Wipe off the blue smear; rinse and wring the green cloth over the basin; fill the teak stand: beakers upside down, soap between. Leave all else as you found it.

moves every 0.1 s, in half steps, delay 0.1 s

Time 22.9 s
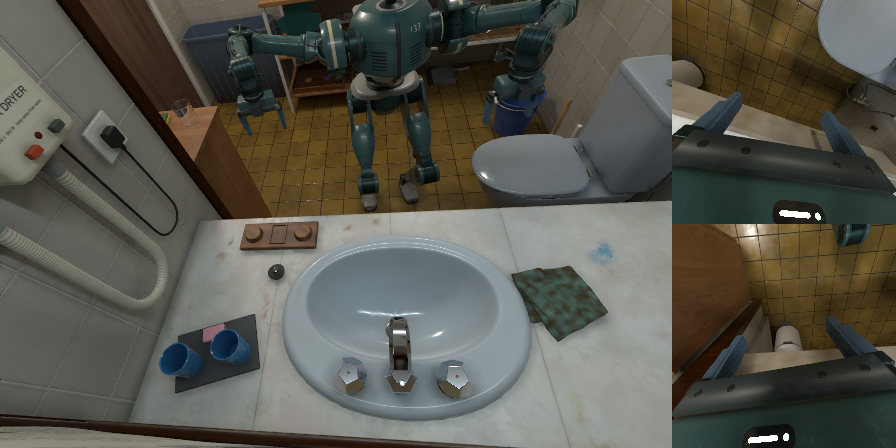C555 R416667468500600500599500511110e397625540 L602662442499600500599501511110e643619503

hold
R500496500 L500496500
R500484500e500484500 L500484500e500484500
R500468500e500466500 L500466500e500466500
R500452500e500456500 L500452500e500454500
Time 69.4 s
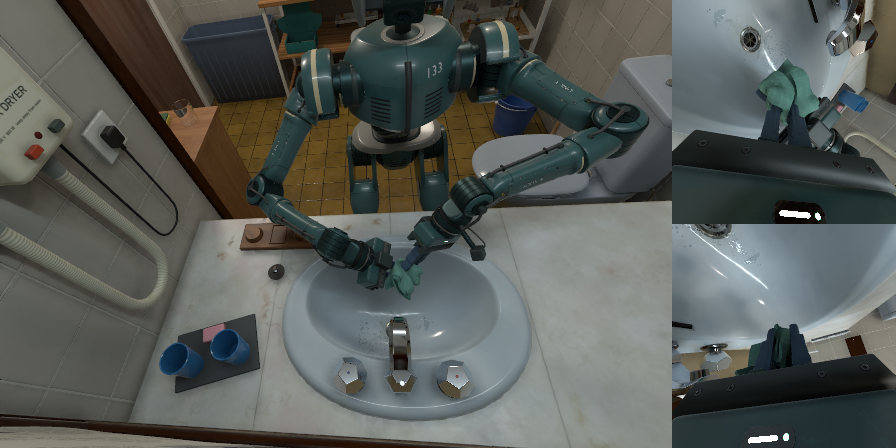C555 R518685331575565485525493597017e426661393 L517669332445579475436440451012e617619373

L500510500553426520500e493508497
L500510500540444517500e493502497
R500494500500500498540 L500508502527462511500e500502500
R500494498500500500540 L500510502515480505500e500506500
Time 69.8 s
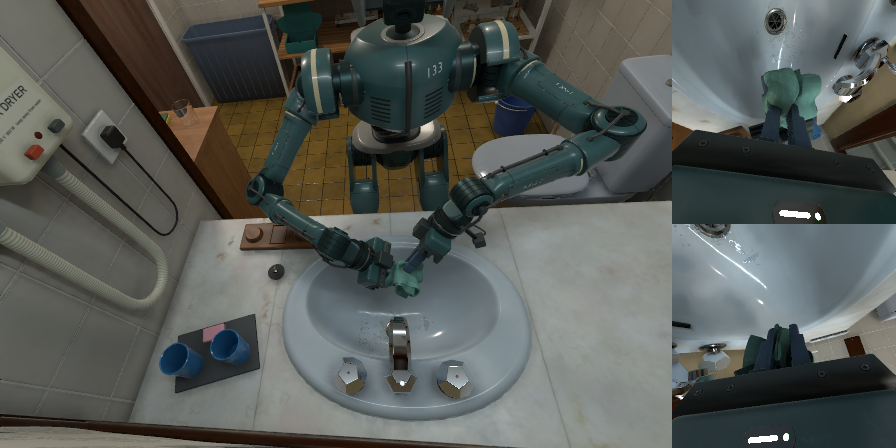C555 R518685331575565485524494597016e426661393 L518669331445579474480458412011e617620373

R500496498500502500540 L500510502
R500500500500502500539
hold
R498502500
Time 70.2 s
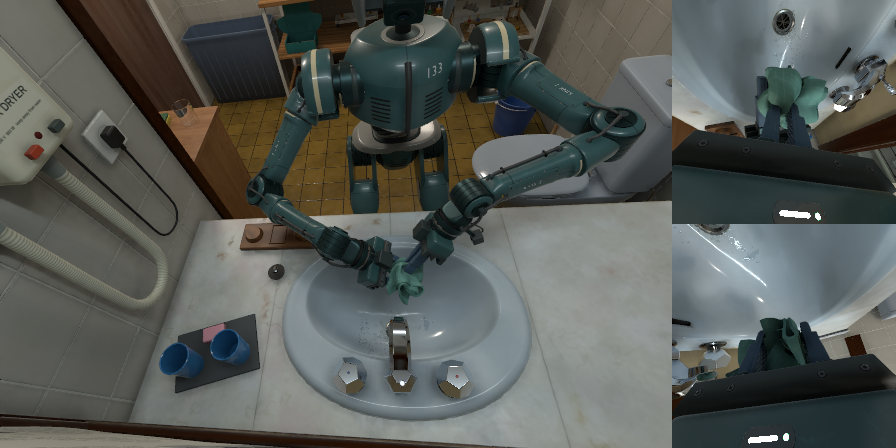C555 R519684331575564485525494597049e426661393 L518670332445580475489463408011e617621373

hold
hold
R496498501
R482486503 L500498500500500500500
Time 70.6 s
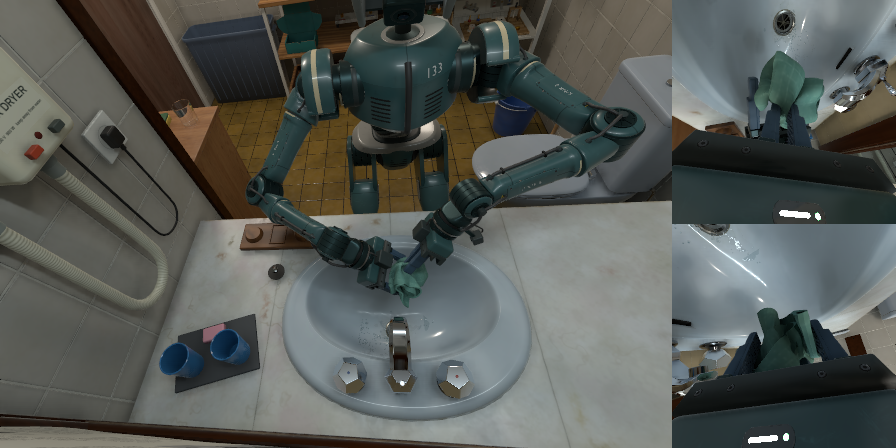C555 R518684331575564485525494597070e426661393 L518670332445580475489463408011e617621373

R463468507500500500508 L502498500500498500500
R443450513 L513494495504490497500
R432436517 L533492492507482497500
R438436518 L562484486515466493500
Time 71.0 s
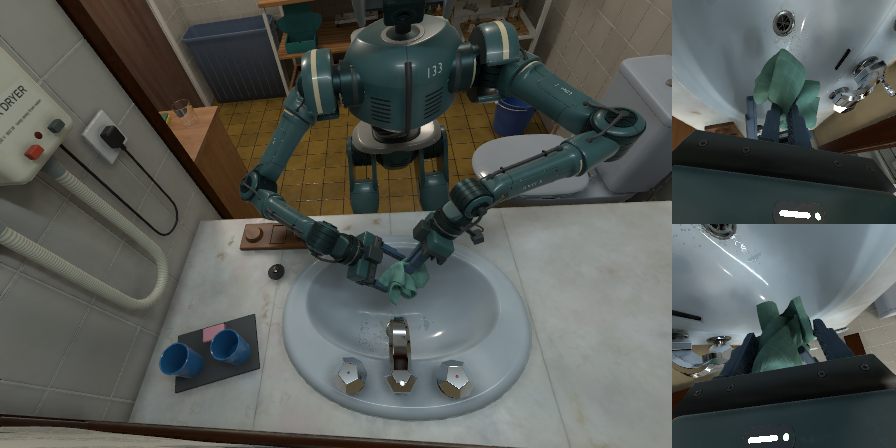C555 R511678333575564485525493596078e421658395 L519670331446580474490464407011e617620373

R453442519 L586478479521452492500
R463446517 L597472477522444490500
R467444517502500498500 L602476478522444490500e533466522
R479442516503502493500 L604478480522444490500e531468523
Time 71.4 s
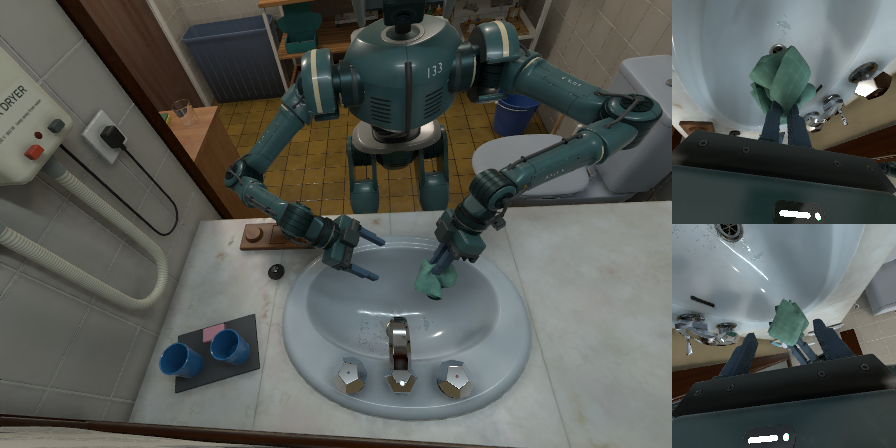C555 R500666336575564484526494596078e413651400 L535666328459587471517476405011e624616377

R497438517502506489500 L608482479524444489500e529472523
R519436515502512481500 L614488480524444489500
R537432511505518475500 L619494481524444489500
R557428509508522468500e503500495 L621502484525446491500
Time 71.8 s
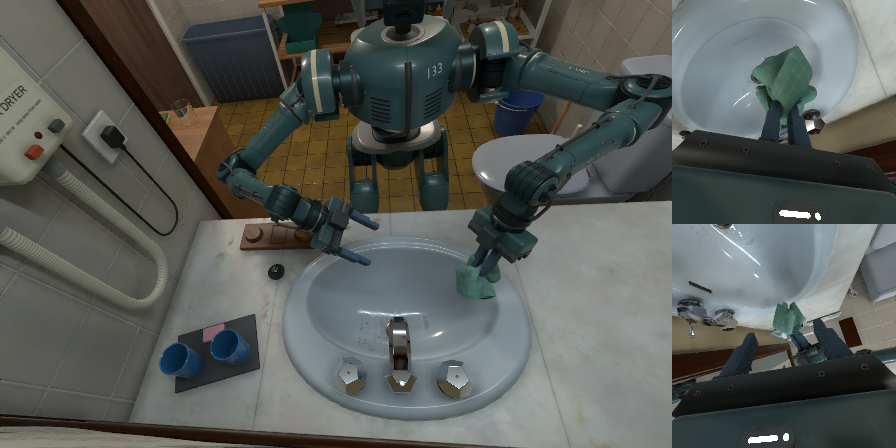C555 R499653339579558481530490595078e409648402 L557662324477594473553489416011e631610381

R575424508507526462500 L623506484525446491500
R591422507508528456500 L628510485523446491500
R595422506509530453500 L626514488523448491500
R591428507508530456500 L614522488521452492500e510498510
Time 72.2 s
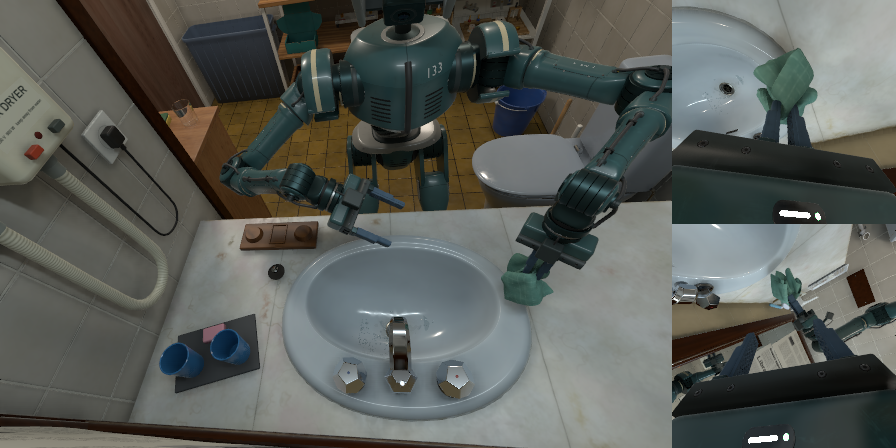C555 R514637341587537469542476588078e412649399 L583663321491598485580498441011e636610386

R578436505506526460500 L596528489519458494500
R560450503506520468500 L570536492513468495500
R543462502506516476500 L548546497511476496500
R525476501503510485500 L524556497506484497500
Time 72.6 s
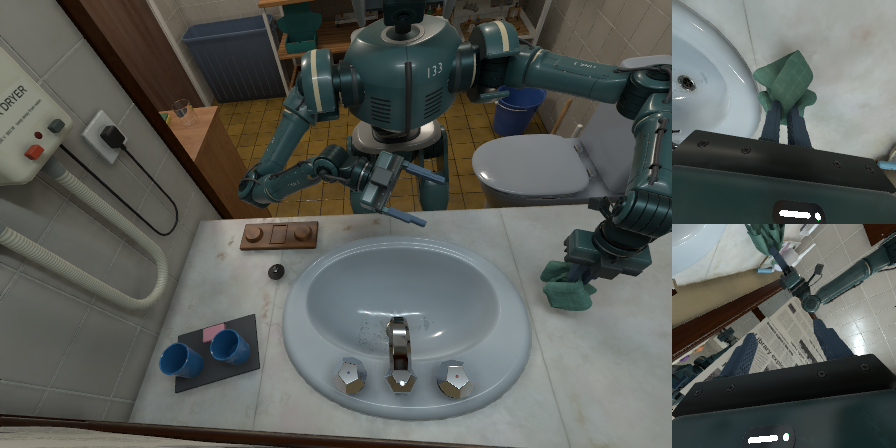C555 R531624342588515454548459578078e425657391 L603669319498600497594501467011e637611387

R512488500500506492500 L504562499504492497500
L490566500
L486562501
R500500500 L490548500
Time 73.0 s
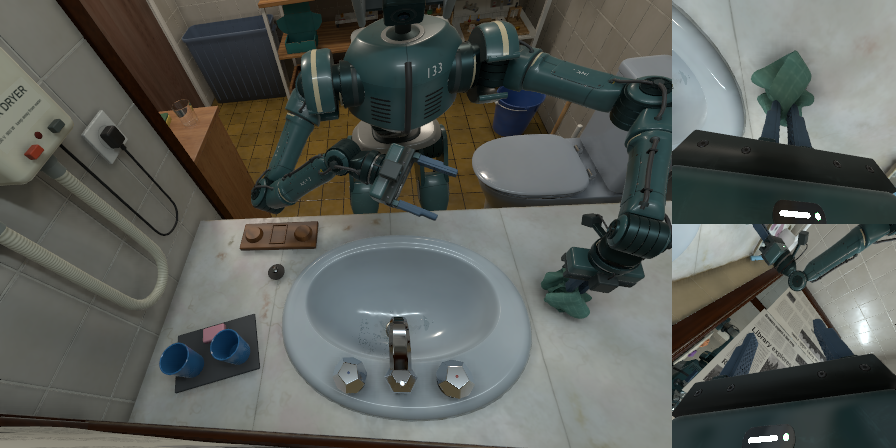C555 R534620342586509449549455575078e431660389 L606682318500600501596500474011e636617386

L494530501498500500540
L496514501498500500540
L498506500500500500540
L500502500500500500532
